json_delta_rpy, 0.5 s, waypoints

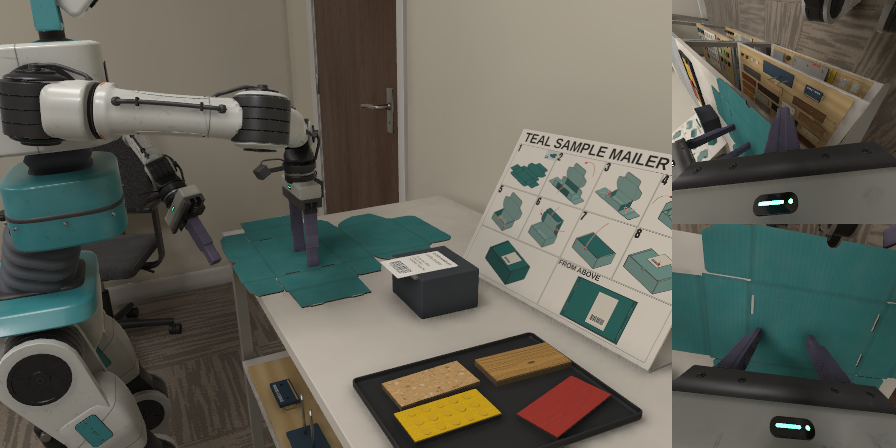R 480 -63 15, 0 0 -100, 1 100 0, 84. L 302 80 -13, 29 -65 -70, -29 64 -71, 0. Base. Camera 146 -1130 462, 34 88 -33, 93 -37 -5

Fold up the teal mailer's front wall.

{"right": {"position": {"x": 0.0, "y": 0.0, "z": -13.0}, "rotation": {"roll": 0.2, "pitch": 0.1, "yaw": 0.1}}, "left": {"position": {"x": 14.2, "y": -2.0, "z": 1.2}, "rotation": {"roll": 0.0, "pitch": 0.2, "yaw": 0.0}}, "base": {"forward": -0.3, "left": 0.0, "turn_left": 0.0}}
